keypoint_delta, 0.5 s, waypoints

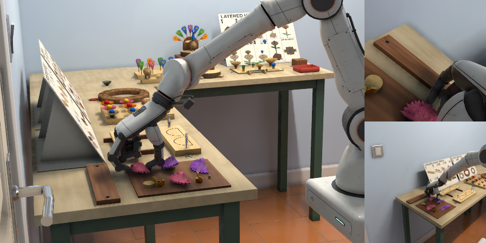R -137 561 1558, -2 100 0, -96 -2 -29, 23, tips 23 35 155, 24 97 156, 9 61 96, -14 57 86, -30 58 78. Base. Camera 562, -1 26 97, 100 3 0

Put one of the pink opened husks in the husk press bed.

R504455517486501497515501505t500506499i500497499m500501495r500502494l499502495 B500500500
